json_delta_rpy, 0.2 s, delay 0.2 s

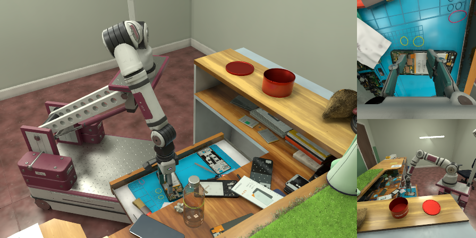R 540 -478 31, 2 -2 -100, -56 83 -2, 49. Camera 786 -1296 980, -19 78 -60, 98 22 -2

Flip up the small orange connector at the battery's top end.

{"arm": {"position": {"x": -1.7, "y": 1.7, "z": 3.0}, "grip": 0.33}}
